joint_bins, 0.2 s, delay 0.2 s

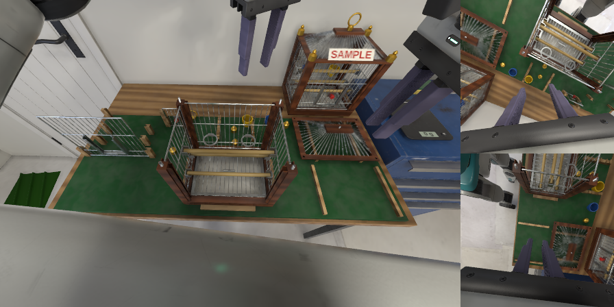R joints 131 55 -114 112 -65 92 -43, 397 -256 1103, 0 0 -100, 100 9 0, 23. L joints 111 -1 -95 53 -76 98 -85, 548 -1 1125, 9 6 -99, -65 76 -1, 56. Torso joints 395. Base. Head 7 57. Camera 139 9 1350, 54 7 -84, 12 -99 0

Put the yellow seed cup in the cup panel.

128 128 128 128 128 128 128 45 124 129 127 126 122 122 97 112 128 128 128 128 128 128
